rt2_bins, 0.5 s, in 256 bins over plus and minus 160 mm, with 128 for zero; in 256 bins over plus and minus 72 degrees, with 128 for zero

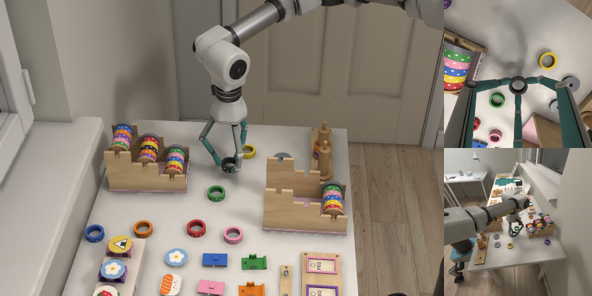R 527 -328 38, 0 0 -100, -96 28 0, 36, tips 0 -24 198, 22 13 199, -21 13 199. Base. Camera 712 891 1115, -10 -76 -64, -99 15 -2

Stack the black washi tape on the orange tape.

0 48 123 175 128 128 128 223 128 128 128 128 128 128 128 128 128 128 128 128
